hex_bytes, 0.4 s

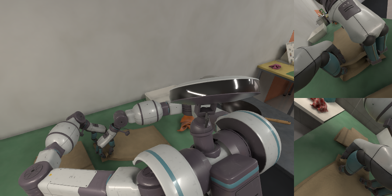R -228 935 836, 1 100 2, -87 2 -50, 18, tips 21 38 153, 30 77 155, 6 77 154. L -285 936 938, 4 100 1, -87 4 -49, 18, tips 21 -39 153, 30 -78 154, 6 -77 154. Base. Camera 962, 1 53 85, 100 -3 0

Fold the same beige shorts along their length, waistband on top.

7FF83D7EB8267F4802C648007D07FA8018377FE80082E7FF7F88407E78517FB7FFC5E7FF8258018017D58008007D7801800800800
